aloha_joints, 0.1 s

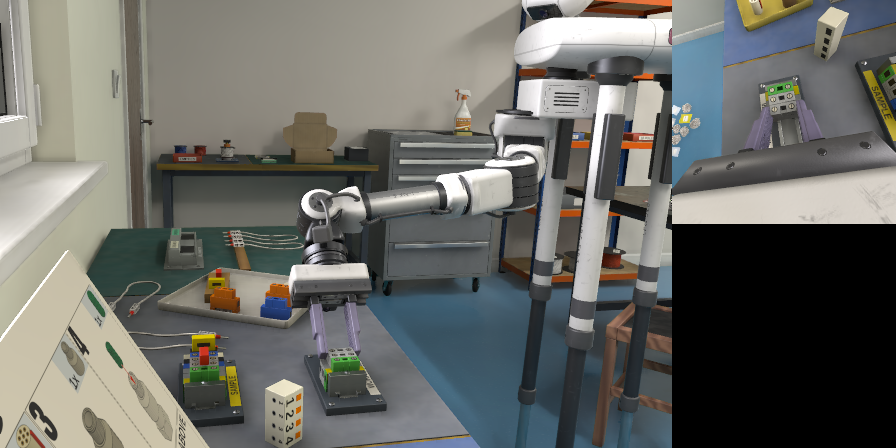R joints -80 88 97 61 136 83 -93, 617 657 54, -21 71 -67, 96 28 1, 34. Torso joints 579. Base. Camera 586 1443 396, 5 -98 -21, -100 -6 3
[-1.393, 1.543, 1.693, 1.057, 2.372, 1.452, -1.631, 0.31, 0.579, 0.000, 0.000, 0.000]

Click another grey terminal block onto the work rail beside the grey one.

[-1.393, 1.543, 1.691, 1.056, 2.362, 1.450, -1.625, 0.19, 0.579, 0.000, 0.000, 0.000]
